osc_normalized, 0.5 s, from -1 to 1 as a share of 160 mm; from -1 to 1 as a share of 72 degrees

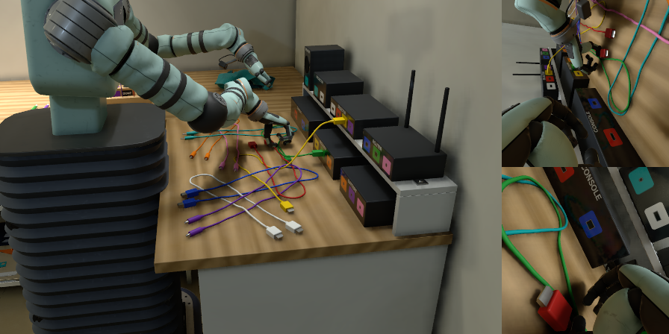R 498 89 3, 13 -23 -96, 98 14 10, 8, tips 14 25 90, 15 54 92, 5 36 62. L 508 331 120, 60 10 -79, -17 99 -1, 7, tips 14 -25 90, 15 -54 91, 5 -36 63. Base. Camera 233 -1137 531, 13 90 -43, 99 -15 -2

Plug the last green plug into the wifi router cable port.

[0.053, 0.008, -0.020, 0.000, 0.000, 0.000, 0.82, 0.000, 0.000, 0.000, 0.000, 0.000, 0.000, 0.000, 0.000, 0.000, 0.000, 0.000, 0.000, 0.000, 0.000, 0.000, 0.82, 0.000, 0.000, 0.000, 0.000, 0.000, 0.000, 0.000, 0.000, 0.000, 0.000, 0.000, 0.000]
